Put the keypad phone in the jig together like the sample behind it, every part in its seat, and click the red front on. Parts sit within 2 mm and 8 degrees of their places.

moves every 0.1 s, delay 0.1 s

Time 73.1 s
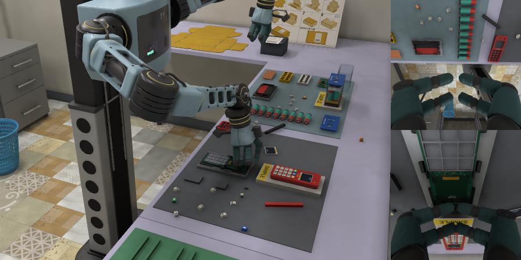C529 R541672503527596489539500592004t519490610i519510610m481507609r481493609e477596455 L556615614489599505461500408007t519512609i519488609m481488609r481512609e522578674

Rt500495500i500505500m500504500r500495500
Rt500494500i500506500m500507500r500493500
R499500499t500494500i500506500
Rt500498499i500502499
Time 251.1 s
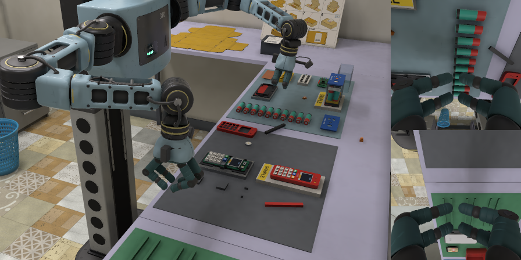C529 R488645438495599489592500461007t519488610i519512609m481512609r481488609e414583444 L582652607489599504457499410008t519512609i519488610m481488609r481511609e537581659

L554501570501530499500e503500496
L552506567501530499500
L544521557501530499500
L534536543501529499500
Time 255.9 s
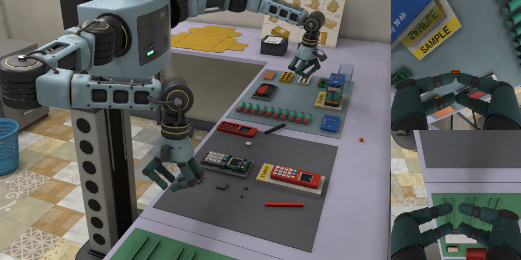C529 R488645438495599489592500461007t519488610i519512609m481512609r481488609e414583444 L602650628494599510415500447003t519509609i519490610m481493608r481507608e538580657

L452498436500491501500
L452500435500492501500
L451500434499491501500e509496486
L451500434499491501500e513495479
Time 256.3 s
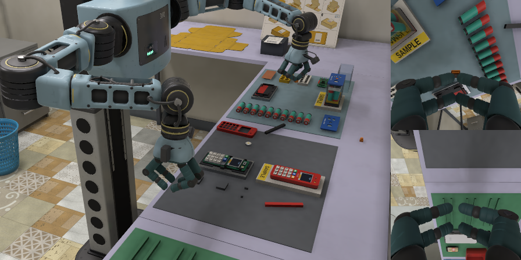C529 R488645438495599489592500461007t519488610i519512609m481512609r481488609e414583444 L585649604493599510421501438003t519509609i519490610m481493608r481507608e539580656

L451500434499491501500
L451500434499492501500
L451500433499492501500
L451500434499491501500
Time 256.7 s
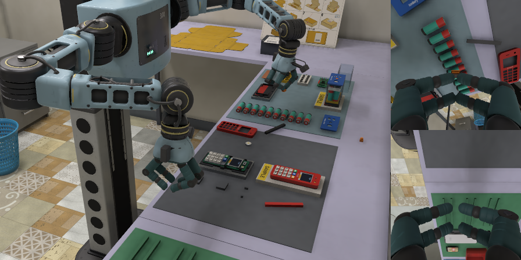C529 R488646438495599489592500461007t519488610i519512609m481512609r481488609e414583444 L571649585492599509427501432003t519509609i519490610m481493608r481507608e544578646

L451501434499491501500e517499451
L450501434499491501500e515499446
L450501433499491500500e512499442
L451500434499492500500e508499439
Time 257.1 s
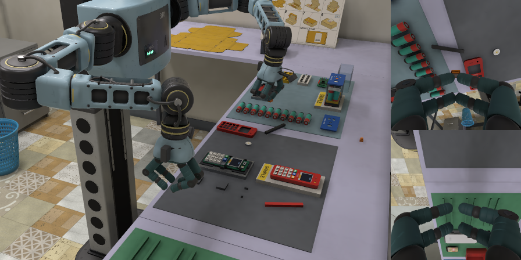C529 R488646438495599489592500461007t519488610i519512609m481512609r481488609e414583444 L553649560491599509435501424003t519509609i519490610m481493608r481507608e550578629

L451500434499492500500
L451499434499492501500
L451500434499491501500
L451500434499491501500
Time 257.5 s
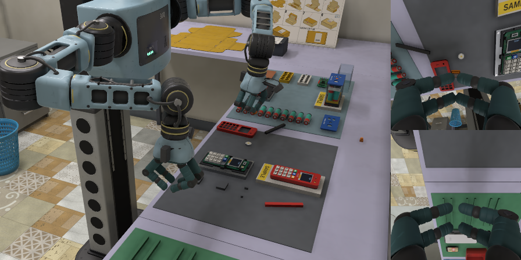C529 R488646437495599489592500461007t519488610i519512609m481512609r481488609e414583444 L539649540491599508442501419003t519509609i519490610m481493608r481507608e550578608

L451502434498491500500
L452507436498491500500
L455516440498491500500
L466533455499491500500
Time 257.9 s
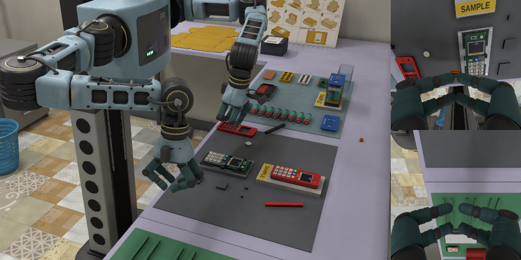C529 R488646437495599489592500461007t519488610i519512609m481512609r481488609e414583444 L524650518490599507451501413003t519509609i519490610m481493608r481507608e543581586

L478547471499492500500
L489550487498493500500
L495542495498494500500
L497526499
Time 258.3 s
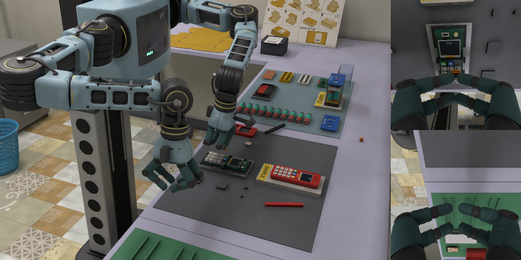C529 R488646437495599489592500461007t519488610i519512609m481512609r481488609e414583444 L517664508489599506459501409003t519509609i519490610m481493608r481507608e537590577

hold
L498503501
hold
hold
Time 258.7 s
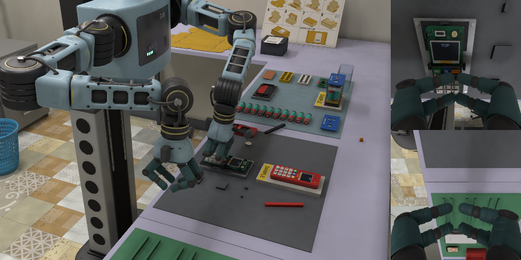C529 R487646437495599489592500461007t519488610i519512609m481512609r481488609e414583444 L516669508489599505461500408003t519509609i519490610m481493608r481507608e537592577

hold
hold
L500502501
L500505501
L499507501
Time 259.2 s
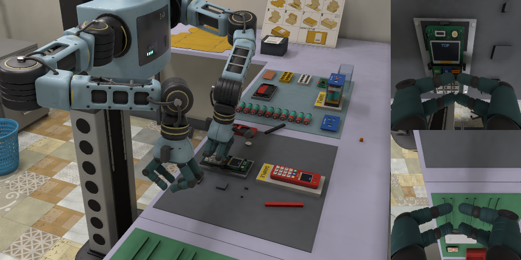C529 R488646437495599489592500461007t519488610i519512609m481512609r481488609e414583444 L516670508489599505461500408003t519509609i519490610m481493608r481507608e537592577

L499506501
L499505501
L500504501
hold
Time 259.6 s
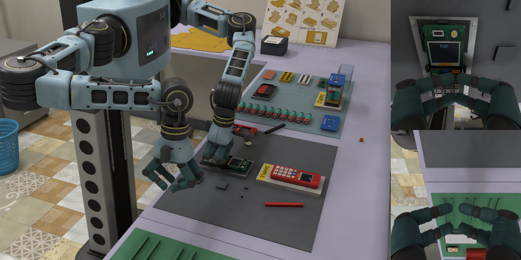C529 R488646437495599489592500461007t519488610i519512609m481512609r481488609e414583444 L516672508489599505461500408003t519509609i519490609m481493608r481507608e536593577

hold
hold
hold
Lt500498500r500499500
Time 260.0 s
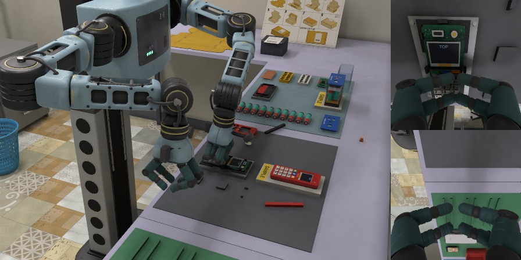C529 R487646437495599489592500461007t519488610i519512609m481512609r481488609e414583444 L516672508489599504461500408003t519509609i519490609m481493608r481507608e536593577

L500499501t500499500i500501499m500501500
L500498501t500501500i500499500m500499500r500501500
L500496501t500503499i500497500m500497500r500503500
L499488502m500497500
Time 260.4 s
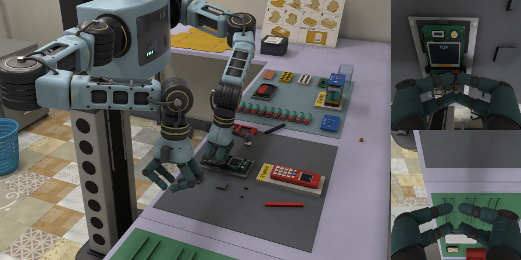C529 R488646437495599489592500461007t519488610i519512609m481512609r481488609e414583444 L516672508489599505461500408004t519510609i519490609m481492609r481508608e536593577

L497480504i500498500m500496500r500504500
L491473510499500499500t500501500
L484471517499500498500
L480479522499500497500
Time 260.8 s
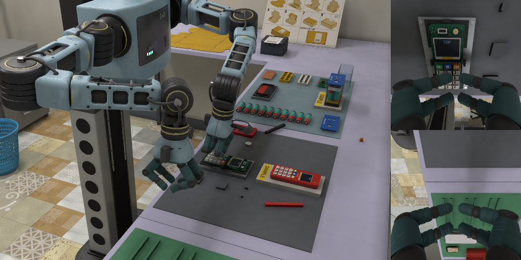C529 R488646437495599489592500461007t519488610i519512609m481512609r481488609e414583444 L513663511491600503461499408008t519512609i519488609m481488609r481511608e539588579

L481489522499500497500
L487496515r500501500
L493499508
hold
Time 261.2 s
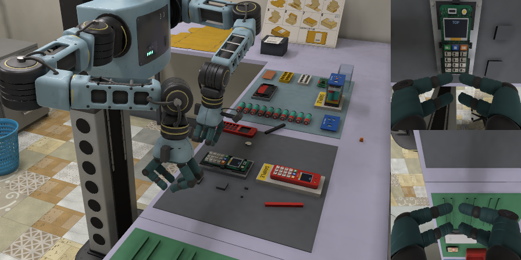C529 R487646438495599489592500461007t519488610i519512609m481512609r481488609e414583444 L509661515493600502461500408008t519512609i519488609m481488609r481512608e541585582

hold
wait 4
L500500502
hold
hold
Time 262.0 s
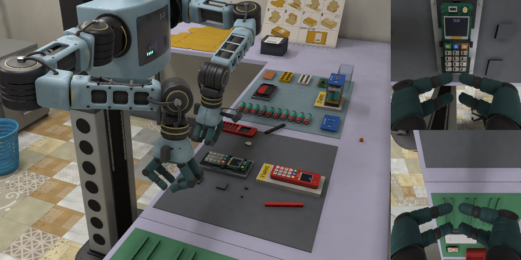C529 R488646437495599489592500461007t519488610i519512609m481512609r481488609e414583444 L509662515493600503461500408008t519512609i519488609m481488609r481512608e541585582

hold
Lm500500501r500500501
Lt500506508i500494507m500494508r500505508
Lt500521519i500478519m500478520r500522520
Lt500540522i500458522m500458522r500541522
Lt500546514i500456516m500456516r500544516
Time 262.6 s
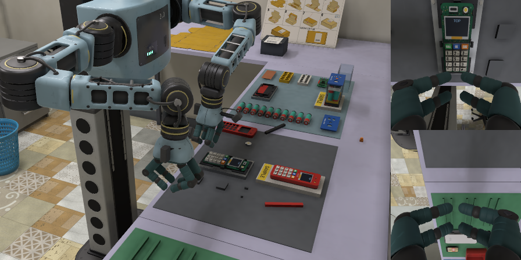C529 R488646437495599489592500461007t519488610i519512609m481512609r481488609e414583444 L509662515493600503461500408031t519524622i519477621m481478621r481523621e541585582

hold
Lt500518499i500479500m500479500r500521500
Lt500506499
Li500495499m500494499
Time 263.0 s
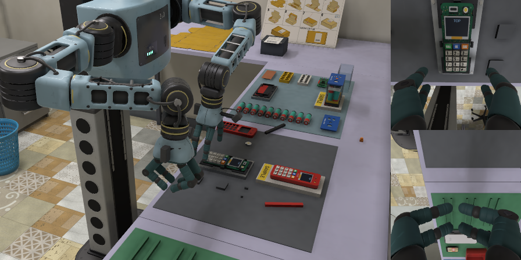C529 R488646437495599489592500461007t519488610i519512609m481512609r481488609e414583444 L509662515493600503461500408112t519566631i519436632m481436632r481564632e541585582

L500498502t500494500i500505499m500504499r500495499
L501492505t500488500i500512500m500511500r500489500
L502486510500498499500i500511499m500511499
L504485517500489499500t500489499i500510499m500510499r500489499e508485515
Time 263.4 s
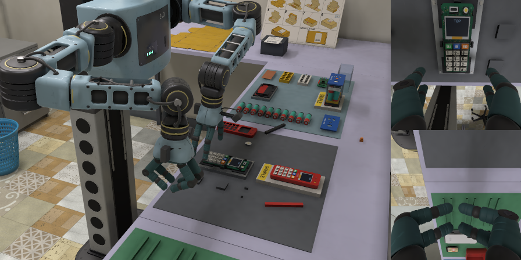C529 R488646437495599489592500461007t519488610i519512609m481512609r481488609e414583444 L510660516493600503461500408100t519558632i519442632m481441632r481558632e542584583

L506489523500476499500t500489499i500510499m500510499r500490499
L510494528500459499500t500494500i500510500m500510500r500490500
L512497530500446499500t500496501i500507501m500507501r500495501
L514499531500439499500t500497500i500504500m500504500r500496500
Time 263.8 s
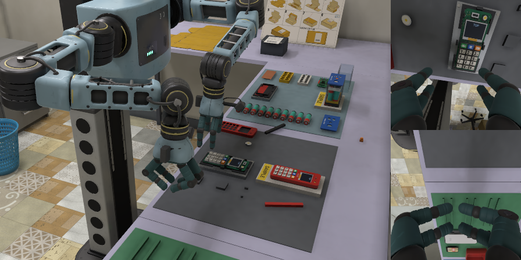C529 R488646437495599489592500461007t519488610i519512609m481512609r481488609e414583444 L513657525494600500500500400077t519547631i519454631m481453631r481546631e546579592

L515499531500436499500t500496500i500503500m500503500r500497500
L517500532501435500500t500496500i500504500m500504500r500496500
L519500534501434500500t500498500i500503500m500502500r500498500
L521500535501435500500t500501500i500499500m500500499r500500499
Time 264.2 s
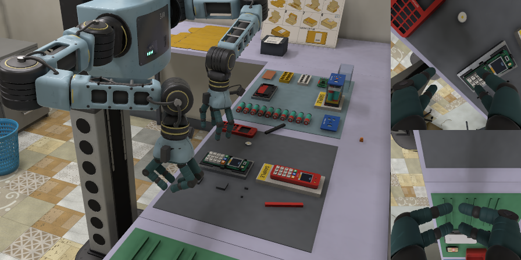C529 R487646437495599489592500461007t519488610i519512609m481512609r481488609e414583444 L519657535497600496568499427069t519543631i519458631m481457631r481543631e549578604

L522500537502435499500m500499500r500501500e504492535
L523500538502435500500
L523500540502435500500r500501500
L523501542502435501500
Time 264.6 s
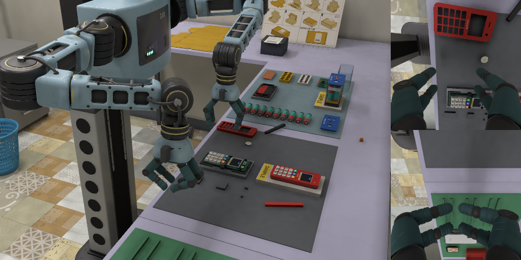C529 R488646437495599489592500461007t519488610i519512609m481512609r481488609e414583444 L525657546500600496599500485072t519544631i519456631m481456631r481544631e550575617

L523503543502435501500
L521508542502435501500
L518512538502437501500e494507534
L513515528502445501500e496506524
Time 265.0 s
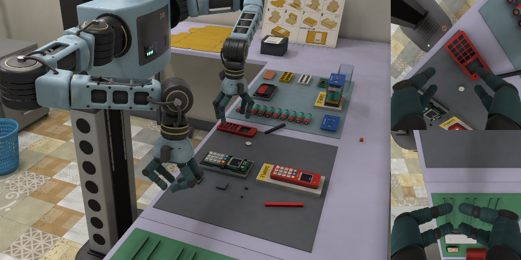C529 R488646438495599489592500461007t519488610i519512609m481512609r481488609e414583444 L534659561501600498576500565072t519544631i519456631m481456631r481544631e549577632

L508515517501456501500
L504511508501472500500
hold
hold
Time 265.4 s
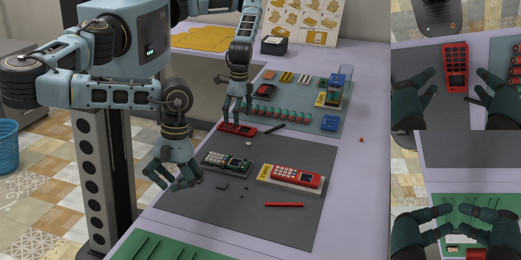C529 R488646438495599489592500461007t519488610i519512609m481512609r481488609e414583444 L536663565500600500546500589072t519544631i519456631m481456631r481544631e548579635

hold
hold
L500512501t500498500i500503500m500503500r500497500
L500524501t500496500i500505500m500505500r500494500
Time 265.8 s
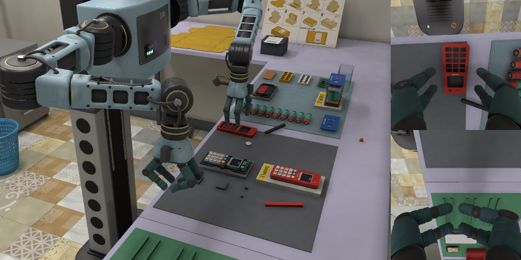C529 R487646438495599489592500461007t519488610i519512609m481512609r481488609e414583444 L536665565501600500544500590071t519544631i519457631m481457631r481543631e548579635

L500529501t500498500i500502500m500502500r500497500
L500525501t500496500i500505500m500505500r500494500
L499515501t500501500i500499500m500499500r500501500
Lt500501500r500502500
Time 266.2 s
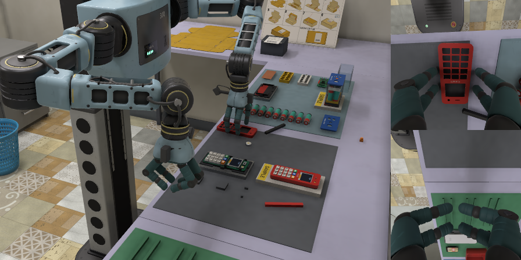C529 R488646437495599489592500461007t519488610i519512609m481512609r481488609e414583444 L536673565500600500544499590064t519540631i519460631m481460631r481539631e549584633

L499501501499500500500
L500500501
hold
hold
